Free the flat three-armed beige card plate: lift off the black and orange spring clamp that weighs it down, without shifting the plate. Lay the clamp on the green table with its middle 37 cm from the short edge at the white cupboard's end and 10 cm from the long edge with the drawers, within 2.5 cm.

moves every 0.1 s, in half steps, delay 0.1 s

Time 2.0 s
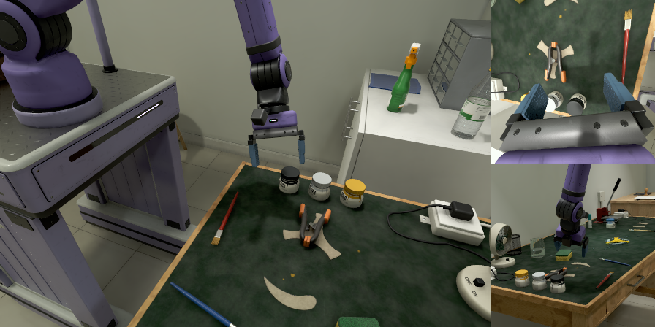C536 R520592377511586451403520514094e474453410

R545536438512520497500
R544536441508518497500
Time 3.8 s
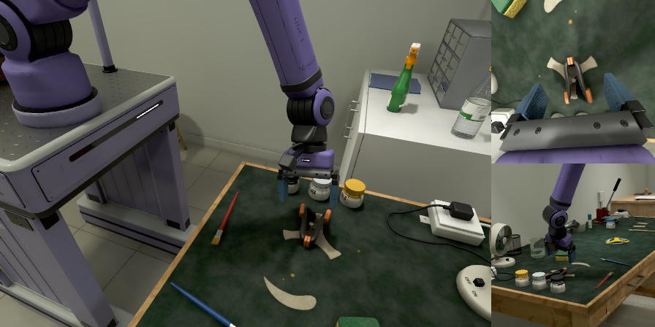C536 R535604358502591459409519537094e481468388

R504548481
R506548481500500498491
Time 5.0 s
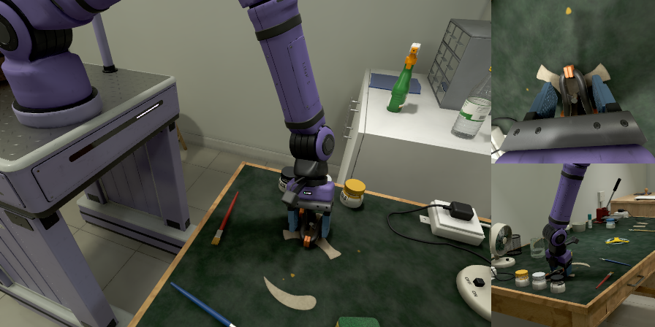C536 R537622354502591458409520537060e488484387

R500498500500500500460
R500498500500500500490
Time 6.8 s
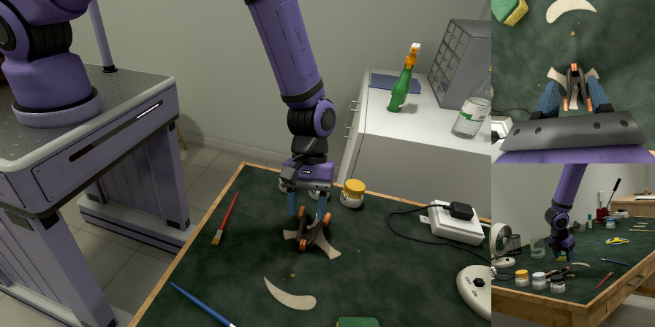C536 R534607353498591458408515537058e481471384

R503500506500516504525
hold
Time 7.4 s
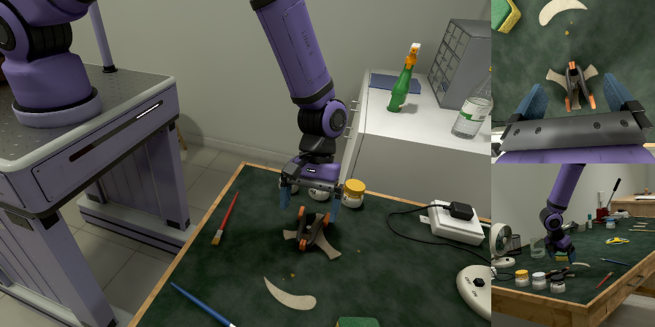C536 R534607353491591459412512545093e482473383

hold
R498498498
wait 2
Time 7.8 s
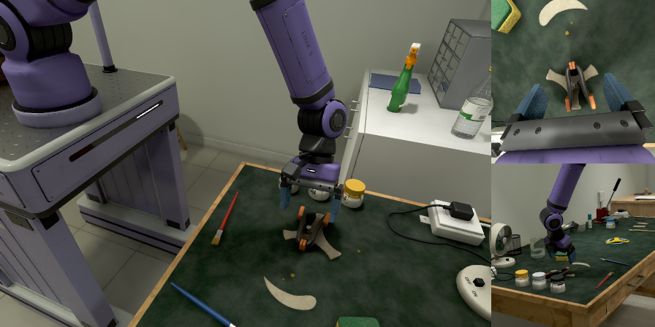C536 R534607353491591459412512545093e482474383

hold
R498514498500498498486
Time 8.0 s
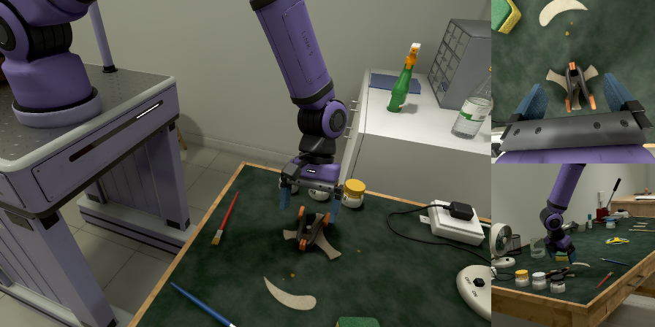C536 R534607353491591459412512545093e482474383

R499530494500498498472
R499538494
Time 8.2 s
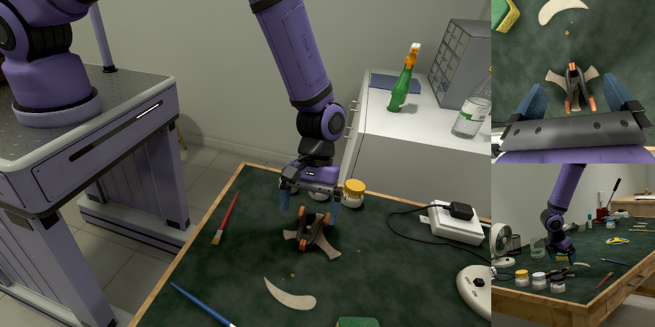C536 R534609353492591459411512545083e483474383

R501542494500500500487
R502538496
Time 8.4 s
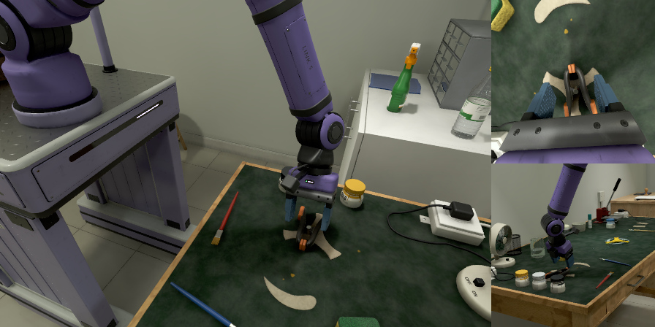C536 R534614352492591459411512545059e484478382

R502530500
R502522502
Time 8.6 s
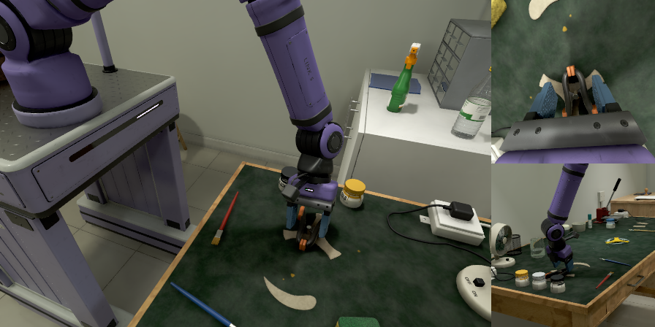C536 R535618351492591459411512545059e486482382

R500518500
R500508500
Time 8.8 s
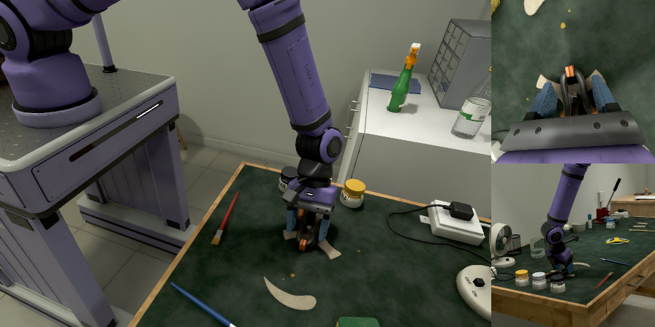C536 R535621351492591459411512545059e487484382

hold
hold
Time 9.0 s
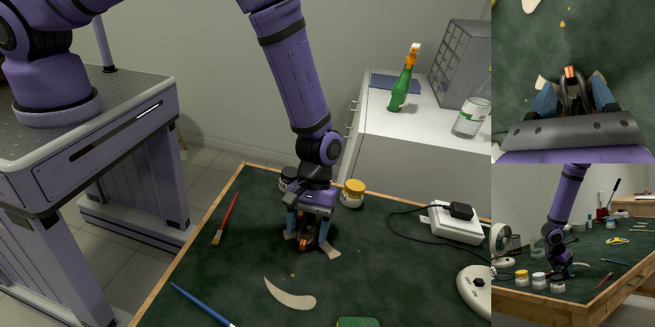C536 R535622351492591459411512545059e488485382

R498498500
R498498500500500500460
R498498500500500500460
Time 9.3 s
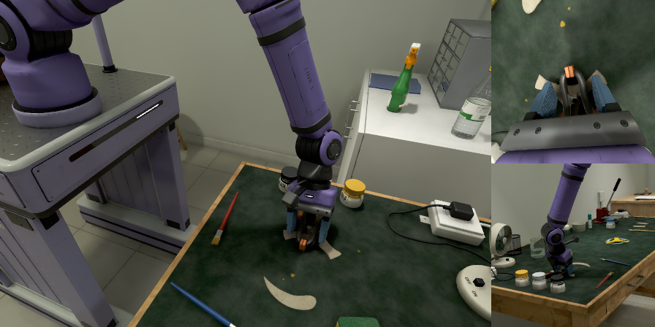C536 R535622351492591459411512545059e488485382

R498498500500500500460
R498498500500500500490
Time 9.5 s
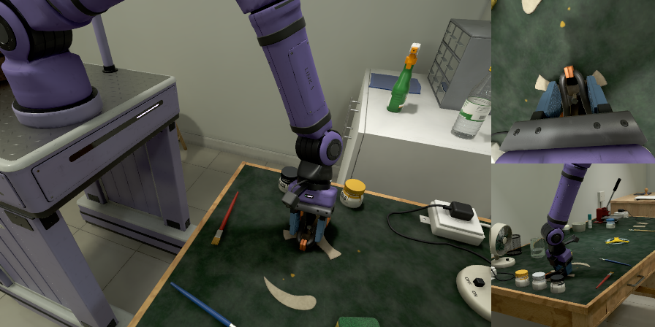C536 R535622351492591459411512545044e488485382

R498494500500500500490
R500478502500500500490
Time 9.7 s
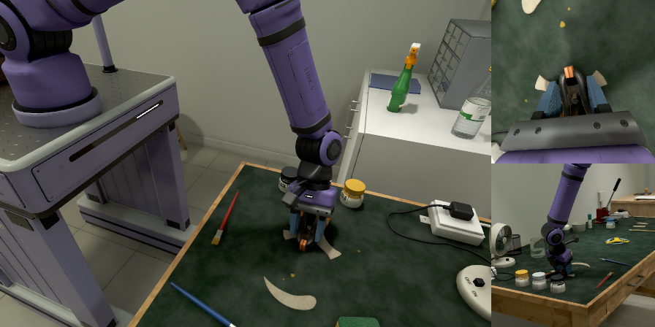C536 R535622351492591459411512545044e488485382

R498460500500498500500
R490444497500490500500
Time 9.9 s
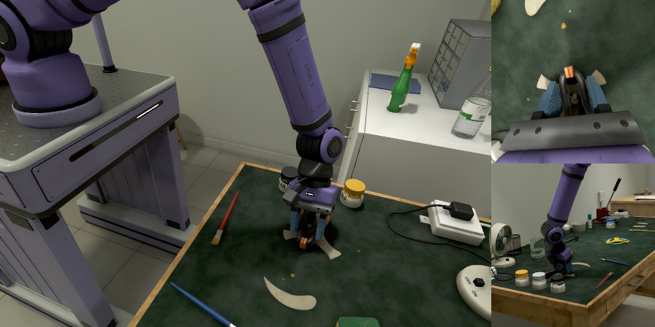C536 R535619351492591459411512544044e487484382

R481440494500484500500
R479450492500484500500
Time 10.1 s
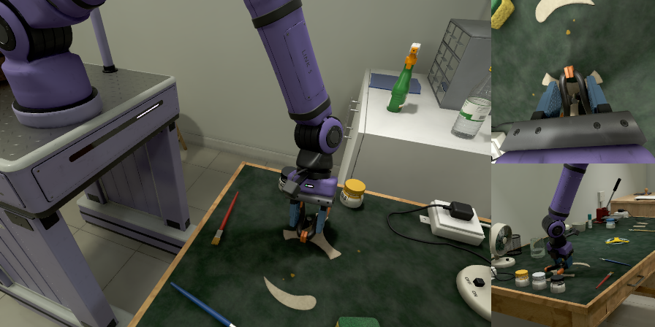C536 R534613351494591459409512540044e485479382

R481464492500484500500
R489482495
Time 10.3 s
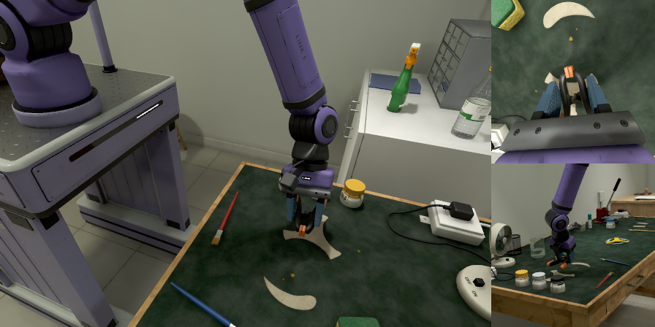C536 R532608350497591459407512534044e482473382

hold
R498498500
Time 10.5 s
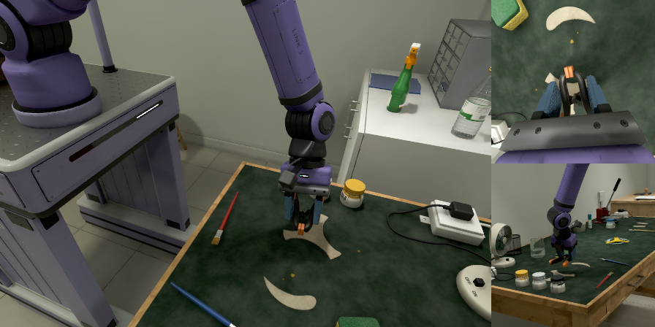C536 R531607349498591459406512532044e480471382

hold
R498496500500498500500
R492496497500490500500
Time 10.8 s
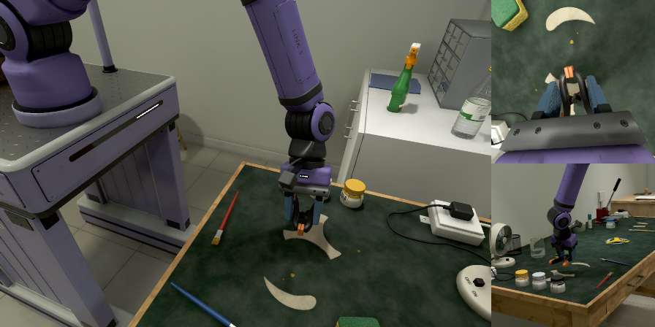C536 R531607349498591459406512532044e480471382

R483496492500482500500
R476494487500474500500
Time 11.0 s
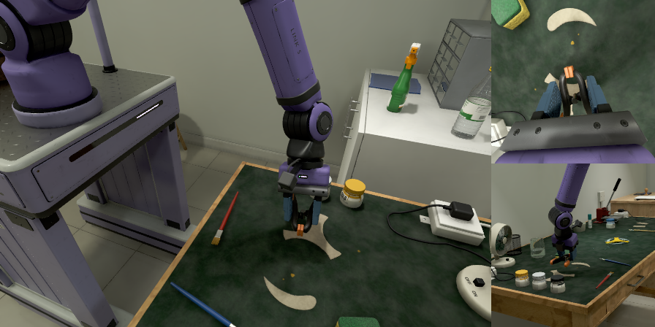C536 R530607349499591459405512529044e480470382

R472494485502468500500
R470494485502466500500
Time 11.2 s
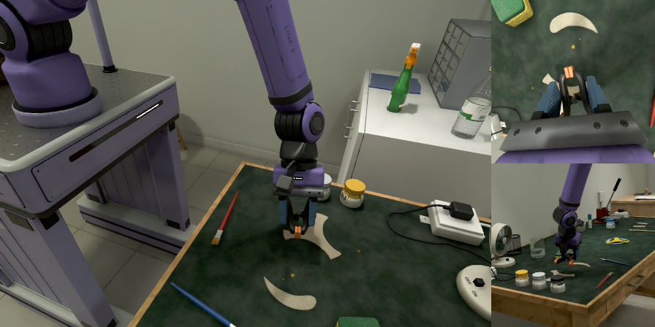C536 R527606347504591459402512516044e479468382

R470496485500466500500e493484505
R470496485500466500500e497488512
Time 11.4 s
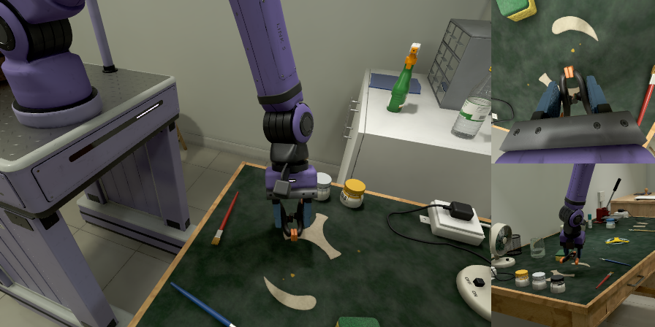C536 R525606345508591460401512507044e478466382

R472496485500468500500e500490520
R472496487500468502500e494492501
